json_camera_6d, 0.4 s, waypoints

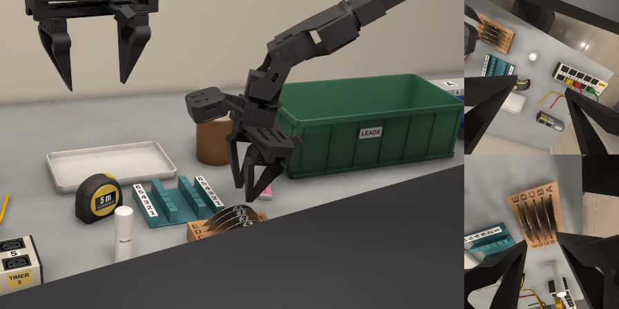R 17 48 950, -24 89 38, 34 44 -83, 40. L -165 -95 796, -8 89 44, -83 18 -52, 66. Camera 570, 7 -89 -44
{"right": {"position": [0.017, 0.048, 0.950], "rotation": [0.909, 0.074, 0.410, 0.338, 0.443, -0.830], "gripper": 0.040}, "left": {"position": [-0.165, -0.095, 0.796], "rotation": [0.547, 0.408, -0.731, -0.833, 0.183, -0.522], "gripper": 0.066}}

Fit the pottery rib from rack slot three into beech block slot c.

{"right": {"position": [0.019, 0.022, 0.937], "rotation": [0.909, 0.075, 0.410, 0.338, 0.445, -0.830], "gripper": 0.040}, "left": {"position": [-0.165, -0.095, 0.796], "rotation": [0.547, 0.408, -0.731, -0.833, 0.182, -0.522], "gripper": 0.066}}
